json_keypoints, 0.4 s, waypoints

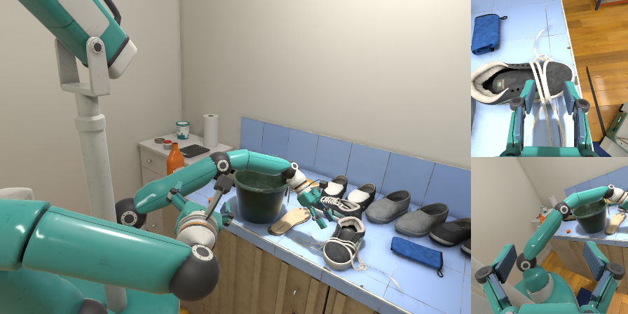R 292 -78 436, 4 100 -7, 90 -7 -42, 96. L 750 248 141, 53 -54 -66, -78 -62 -12, 44. Camera 296 -619 744, 11 92 -37, 99 -10 5
{"right": {"points": [286.8, -198.0, 444.1, 239.6, -74.4, 460.4, 344.5, -82.3, 411.5]}, "left": {"points": [686.3, 312.7, 220.0, 724.7, 228.5, 137.1, 774.6, 268.0, 144.9]}}

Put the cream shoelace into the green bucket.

{"right": {"points": [286.7, -197.9, 444.2, 239.4, -74.3, 460.5, 344.3, -82.2, 411.5]}, "left": {"points": [726.0, 289.6, 175.2, 784.3, 204.2, 106.2, 823.5, 254.9, 106.5]}}
